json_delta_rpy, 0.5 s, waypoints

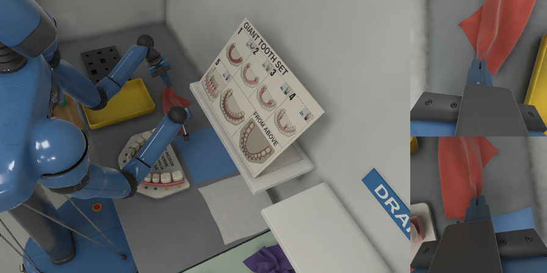R 545 157 72, 33 50 -80, 92 1 39, 3. L 552 369 75, 36 -34 -87, -92 -1 -38, 2. Base. Camera 163 -695 1252, 30 50 -81, 92 -38 10

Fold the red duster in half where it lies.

{"right": {"position": {"x": 41.8, "y": -0.5, "z": -29.6}, "rotation": {"roll": -0.2, "pitch": 12.6, "yaw": 0.0}, "grip": 0.05}, "left": {"position": {"x": 41.5, "y": 0.5, "z": -30.1}, "rotation": {"roll": 0.3, "pitch": 12.0, "yaw": -0.1}, "grip": 0.04}, "base": {"forward": 0.0, "left": -0.3, "turn_left": 0.0}}
